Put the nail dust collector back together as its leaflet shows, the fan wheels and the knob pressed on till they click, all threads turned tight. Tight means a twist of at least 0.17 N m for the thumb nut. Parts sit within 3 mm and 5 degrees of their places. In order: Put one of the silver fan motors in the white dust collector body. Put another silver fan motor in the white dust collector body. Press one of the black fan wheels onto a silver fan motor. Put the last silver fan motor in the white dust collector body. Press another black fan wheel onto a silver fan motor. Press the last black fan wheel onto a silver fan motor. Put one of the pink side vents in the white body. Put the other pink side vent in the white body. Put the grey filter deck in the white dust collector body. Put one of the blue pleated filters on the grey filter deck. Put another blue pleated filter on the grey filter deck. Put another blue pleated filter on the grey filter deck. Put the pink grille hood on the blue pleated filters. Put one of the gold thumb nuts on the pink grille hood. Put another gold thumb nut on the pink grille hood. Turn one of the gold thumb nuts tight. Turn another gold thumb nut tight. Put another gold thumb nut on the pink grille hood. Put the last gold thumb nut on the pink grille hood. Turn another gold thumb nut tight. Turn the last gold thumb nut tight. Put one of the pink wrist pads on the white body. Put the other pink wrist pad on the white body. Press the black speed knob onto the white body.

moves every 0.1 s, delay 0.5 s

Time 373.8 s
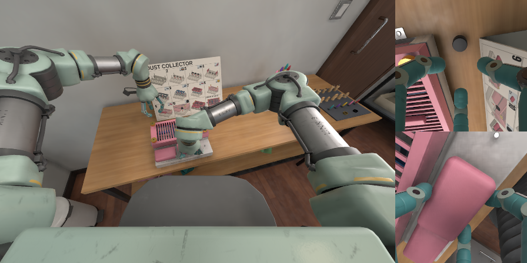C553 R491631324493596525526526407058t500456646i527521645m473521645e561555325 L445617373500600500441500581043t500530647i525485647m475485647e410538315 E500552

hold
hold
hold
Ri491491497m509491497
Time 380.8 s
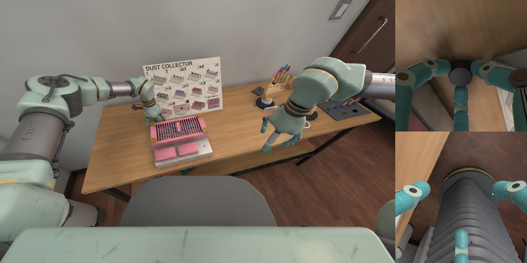C553 R569600317500600500527500404080t500452647i541524647m458525647e631534285 L443642373500600500457500590027t500520647i519489647m480489647e411554316 E500552

L499499498
L499492498
L499482498
L499466499
L500452499
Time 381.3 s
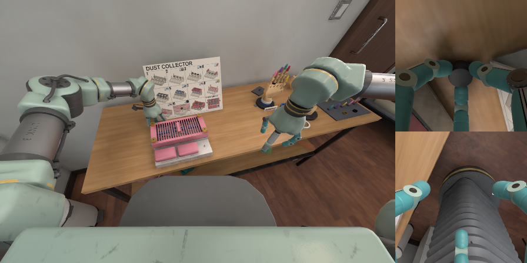C553 R569600317500600500527500404080t500452647i541524647m458525647e631534285 L443642373500600500457500590024t500519646i517490646m482490646e411554317 E500552

R500498498 L502443498500499500500e499464498
L506441495500497500500e500462497
L517446490500494500500
L530454484499491500500
L544463477499488500500
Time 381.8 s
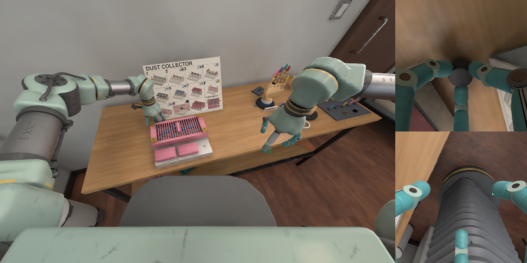C553 R569600317500600500527500404080t500452647i541524647m458525647e631534285 L443637372500600500457500590024t500519646i517490646m482490646e410549316 E500552

L555470470499485500500
L562476465500484500500
L565482461500482500500
L566488458500482500500
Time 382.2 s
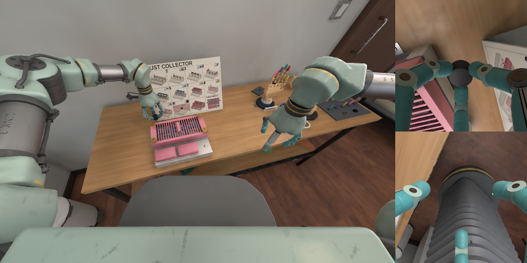C553 R569599317500600500527500404080t500452647i541524647m458525647e631534285 L446620371500600500454500589024t500519646i517490646m482490646e409538315 E500552

L565493456500481500500
L565495456500481500500
L565497455500481500500
L565500455500482500500
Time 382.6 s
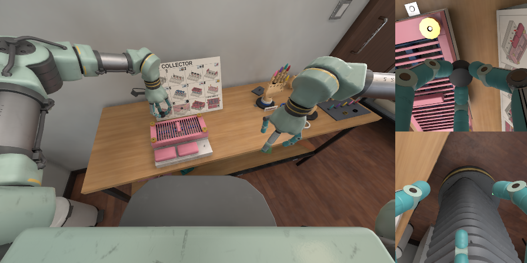C553 R569599317500600500527500404080t500452647i541524647m458525647e631534284 L462612363500600500441500581024t500519646i517490646m482490646e414531316 E500552

L563506455500482500500
L558516459500483499500
L551526463500484499500
L538537472500486499500
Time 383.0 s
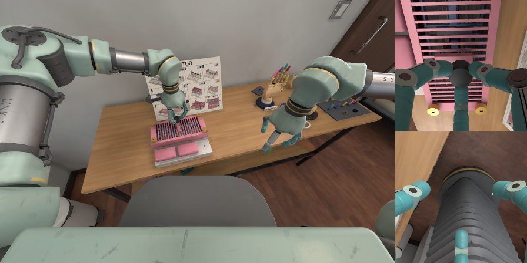C553 R569599317500600500527500404080t500452647i541524647m458525647e631534285 L481609351499600500427499568024t500519646i517490646m482490646e424530319 E500552

L526542480500488499500
L514539488500491500500e518529505
L506531494500494500500e511521503
L501519497500496500500
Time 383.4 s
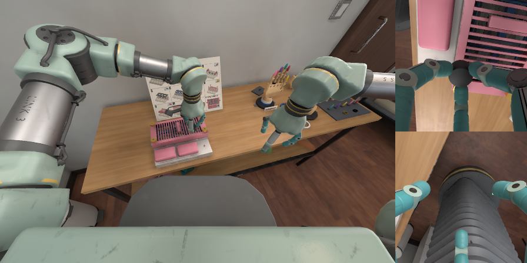C553 R569600317500600500527500404080t500452647i541524647m458525647e630534285 L500612339499600500416499554024t500519646i517490646m482490646e437532322 E500552

hold
L499503499
hold
hold
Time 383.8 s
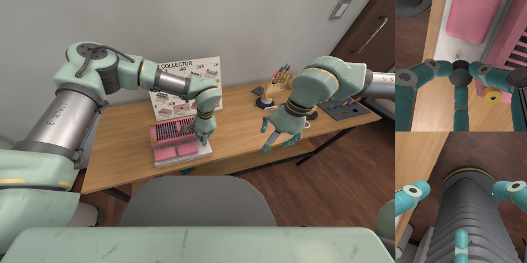C553 R568600317500600500527500404080t500452647i541524647m458525647e630534285 L509624333499600500410499544024t500519646i517490646m482490646e444541324 E500552

L499500499t500486493i481509490m518510490
L499502498501500499500t500484492i479511488m520511489
L499504498m521511488
L499505498
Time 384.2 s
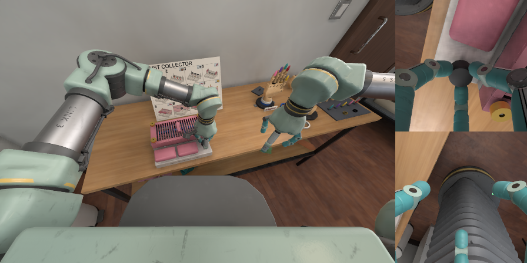C553 R568600317500600500527500404080t500452647i541524647m458525647e630534285 L509628333499600500409499541024t500519646i517490646m482490646e444542324 E500552

L499506499
L499506499
L499505499
L499505499
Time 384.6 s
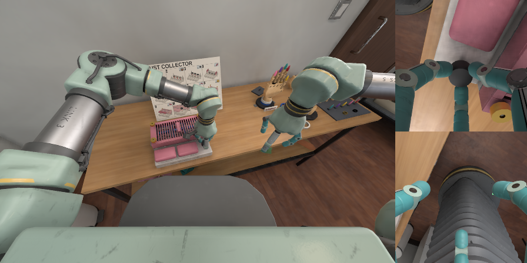C553 R568600317500600500527500404080t500452647i541524647m458525647e630534285 L509628333500600500409500541023t500518646i516490646m482490646e444543324 E500552

hold
hold
hold
hold
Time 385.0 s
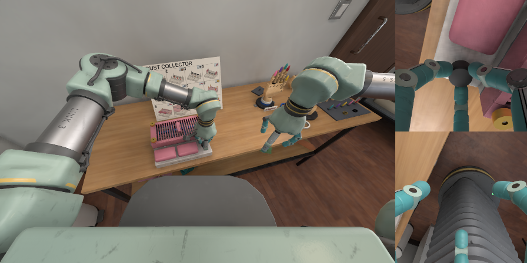C553 R568600317500600500527500404080t500452647i541524647m458525647e630534285 L509631333500600500409500541023t500518646i516490646m482490646e444544324 E500552

L499502499t500481490i475514484m526514484
L499506499t500471482i465521471m536520471
L499511499t500469479i462522466m539522467
L499514499
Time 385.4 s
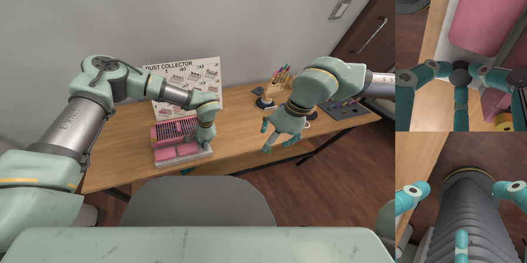C553 R568600317500600500527500404080t500452647i541524647m458525647e630534285 L509632333500600501409500541023t500518646i516490646m482490646e444545324 E500552

L499517499t500470480i462521468
L499521499t500470480i462521467
L499521499i462522467
L499520499
hold
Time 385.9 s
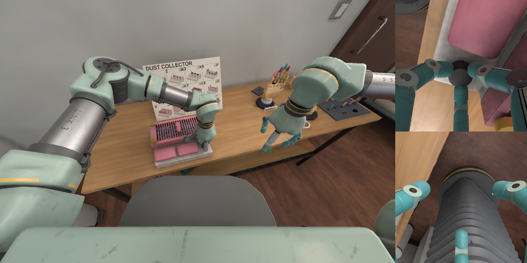C553 R568600317500600500527500404080t500452647i541524647m458525647e631534285 L509633333500600501409500541022t500517645i516491645m482489645e445546325 E500552

R499499500
hold
hold
L499507499t500483492i478511488m521513488
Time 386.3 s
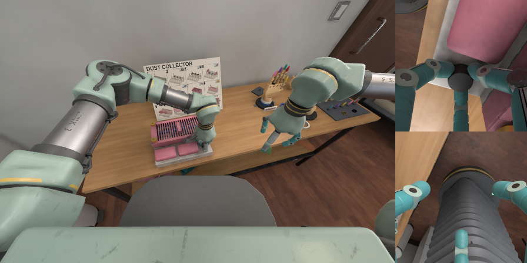C552 R569600317500600500527500404080t500452647i541524647m458525647e631534286 L509635334500600501409500541020t500517644i516492644m483490645e445548326 E500552

L499500499t500499500i499500500m500501500
L499499499t500501500i500499500m499500500
L499499499t500502500i501499500m498499500
Lt500502500
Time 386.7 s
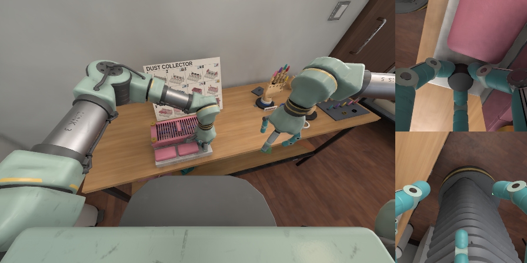C552 R569600317500600500527500404080t500452647i541524647m458525647e631534286 L509635334500600501409500541020t500517644i516493644m483489644e445548326 E500552

Li500499500
Lt500501499
hold
Lt500499502i502496502m500501502
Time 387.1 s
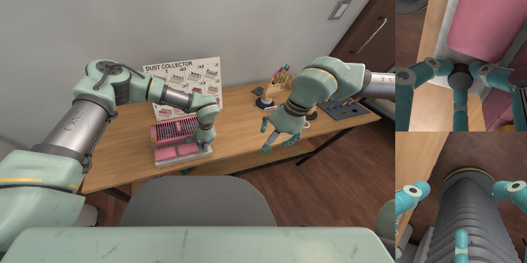C553 R568600317500600500527500404080t500452647i541524647m458525647e630534285 L509635333500600500409500541025t500519645i519492645m481488645e445548324 E500552

Lt500500502m501501501
Lt500499502m502502501
Lt500499500i498501500m501501500
hold
Li497502499m502501499
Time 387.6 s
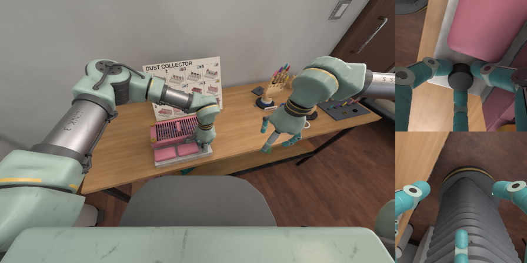C553 R568600317500600500527500404080t500452647i541524647m458525647e630534285 L509635333500600501409500541027t500521644i519491645m480488645e445548324 E500552

hold
L499499499i498501500
L499498499
L499496499
Lt500499500
L499496499m502502499
L499496499
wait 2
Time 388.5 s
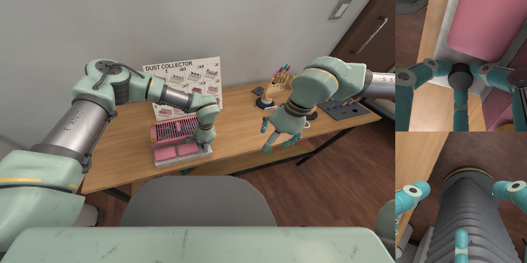C553 R568600317500600500527500404080t500452647i541524647m458525647e630534285 L509635333500600500409500541026t500520646i518490647m481489646e445548324 E500552

hold
Lm501501499
Li499500500m501500500
Lt500501500i501500500m499500500
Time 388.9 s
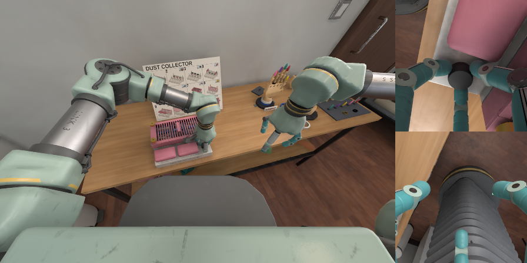C553 R568600317500600500527500404080t500452647i541524647m458525647e630534285 L509634333500600500409500541027t500520647i519490647m481489646e445547324 E500552

Lt500503500i502499500m498499500
Lt500504500i503498500m497498500
Lt500505500i504498500m496498500
Lt500504500i503498500m498499500
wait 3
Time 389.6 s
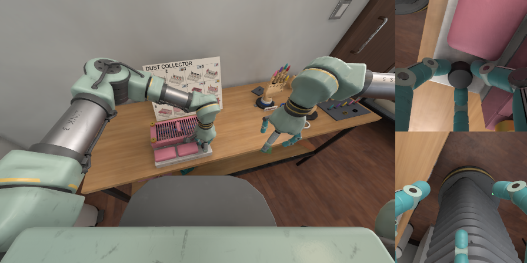C553 R568600317500600500527500404080t500452647i541524647m458525647e630534285 L509634333500600501409500541031t500523647i520489647m479488647e444547324 E500552

L499491499
L499481499500502500500
L497465499500505500500
L493452499500510500500
L483442499500515500500
L471437499500519500500
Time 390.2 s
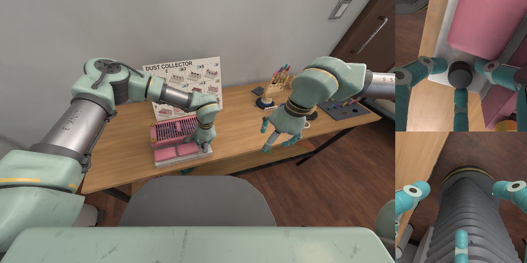C553 R568600317500600500527500404080t500452647i541524647m458525647e630534285 L509634333500600501409500541038t500527647i523487647m477486647e444547324 E500552

L457441499500521500500
L446449499499522500500
L443461498499520500500
L445472498499518500500
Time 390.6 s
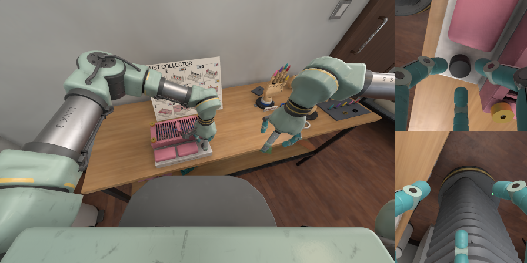C553 R568600317500600500527500404080t500452647i541524647m458525647e630534285 L508624333500600501411500546038t500527647i523487647m477486647e442538323 E500552

L455481498500513500500
L466488498500509500500
L479492499
L489496499
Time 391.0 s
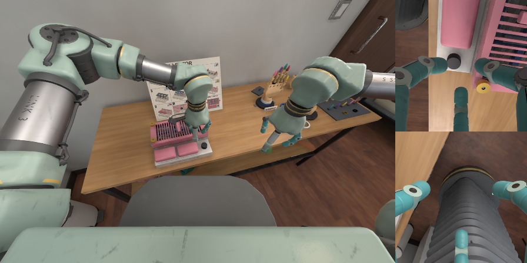C553 R568600317500600500527500404080t500452647i541524647m458525647e630534285 L496608333500600500423500564038t500527647i523487647m477486647e428526319 E500552

hold
hold
hold
hold
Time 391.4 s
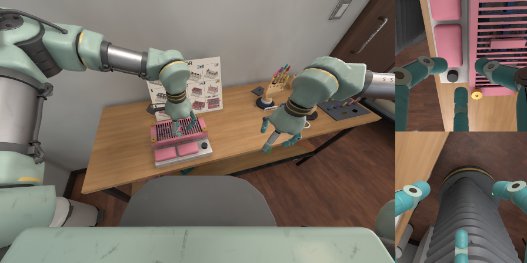C553 R569600317500600500527500404080t500452647i541524647m458525647e631534285 L483602333500600500432500574038t500527647i523487647m477486647e417523315 E500552

hold
hold
hold
hold
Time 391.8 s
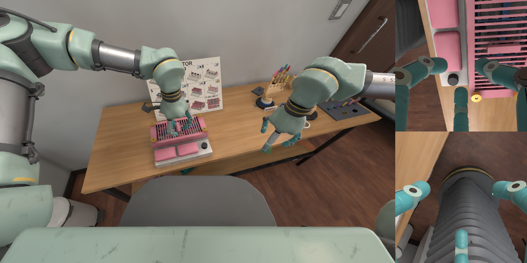C553 R569600317500600500527500404080t500452647i541524647m458525647e631534285 L482601333500600500433500575038t500527647i523487647m477486647e416523314 E500552

hold
hold
hold
hold
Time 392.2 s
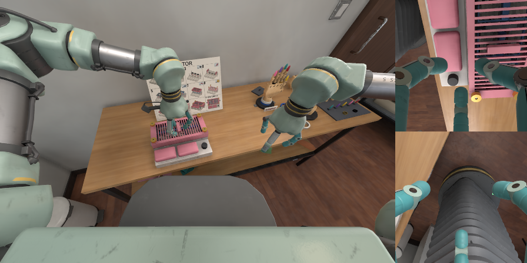C553 R569600317500600500527500404080t500452647i541524647m458525647e631534285 L482601333500600500433500574038t500527647i523487647m477486647e416523314 E500552

hold
hold
hold
hold
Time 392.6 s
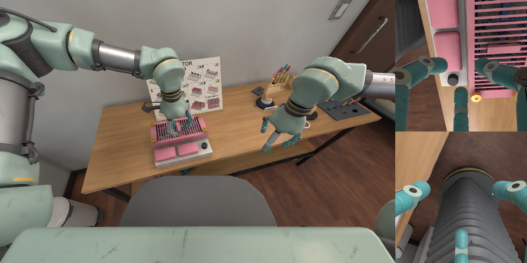C553 R569600317500600500527500404080t500452647i541524647m458525647e631534285 L482601333500600500433500574038t500527647i523487647m477486647e416523314 E500552

done
